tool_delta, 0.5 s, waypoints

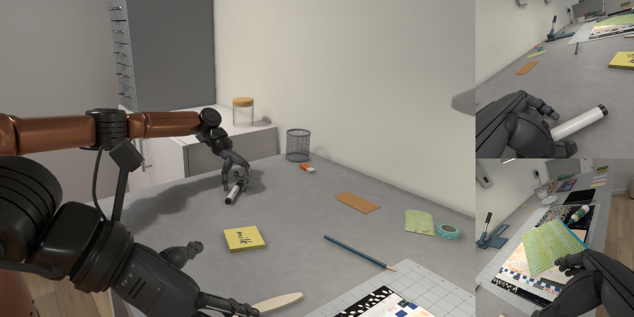R -21 262 315, 54 48 69, 60 36 -72, 81, tips 13 -10 103, 18 89 104, 3 90 105, -11 90 102. L -11 437 910, -10 85 -51, -98 2 22, 23, tips 13 -14 104, 12 -64 106, 5 -36 62, -9 -34 55. Camera 454, 0 36 93, 100 1 0

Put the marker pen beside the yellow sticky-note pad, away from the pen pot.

R500500500 L497501502500500500499t500500500i500500500m500500500r500500500
